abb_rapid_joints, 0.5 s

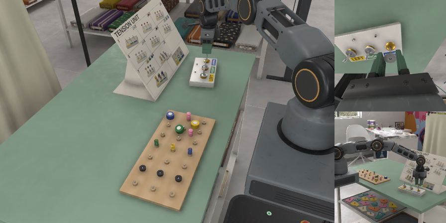R joints 48 70 43 0 66 -60, 483 -466 91, 0 0 -100, 21 -98 0, 28. Torso joints 496. Base. Camera 153 664 701, 33 -70 -63, -92 -40 -4
MoveAbsJ [47.8,70.4,43.3,0.0,66.1,-60.1], vmax, fine, tool0;
g_MoveTo 28.4;
Set_torso [496.2];
Set_base [0.0,0.0,0.0];

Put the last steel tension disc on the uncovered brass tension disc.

MoveAbsJ [47.9,71.9,42.0,0.4,66.3,-60.4], vmax, fine, tool0;
g_MoveTo 22.9;
Set_base [0.1,0.0,0.0];
